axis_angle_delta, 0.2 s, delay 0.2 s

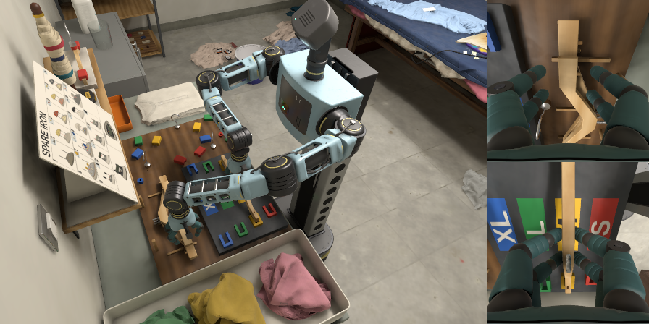R 356 49 119, -1 -3 -100, -100 -1 1, 7, tips 19 -11 130, 19 12 130, -19 12 130, -19 -11 130. L 614 173 96, 0 0 -100, 100 0 0, 54, tips 19 35 131, 19 -35 131, -19 -35 131, -19 35 131. Base. Camera 688 751 1091, -30 -59 -75, -90 43 2

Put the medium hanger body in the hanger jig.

right position: 0.0 0.2 -1.2; rotation: 0.95 -0.32 0.01 1.4; gripper: 0.0; thumb: 0.0 2.5 -1.5; index: 0.0 -3.7 -2.6; middle: 0.0 -3.7 -2.6; ring: 0.0 3.5 -2.5
left position: 0.0 0.0 0.0; gripper: 5.4; thumb: 0.0 0.0 0.1; index: 0.0 -0.1 0.0; middle: 0.0 0.0 0.0; ring: 0.0 0.1 0.0
base: 0.0 0.0 0.0
